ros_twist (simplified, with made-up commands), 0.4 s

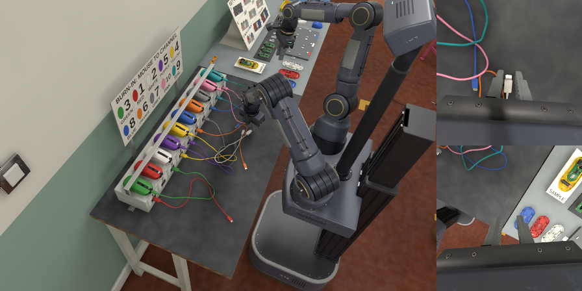R 385 -418 237, 7 5 -100, 59 -81 0, 26. L 393 -125 29, -6 -16 -98, -95 31 1, 20. Base. Camera 152 875 1187, 23 -57 -79, -91 -40 2

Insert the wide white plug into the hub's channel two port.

right_twist: {linear: {x: 0.001, y: 0.001, z: 0.000}, angular: {x: 0.00, y: 0.00, z: 0.00}}
right_gripper: {position: 0.026}
left_twist: {linear: {x: 0.011, y: 0.031, z: -0.029}, angular: {x: 0.00, y: 0.00, z: 0.00}}
left_gripper: {position: 0.020}
cmd_vel: {linear: {x: 0.000, y: 0.000}, angular: {z: 0.000}}
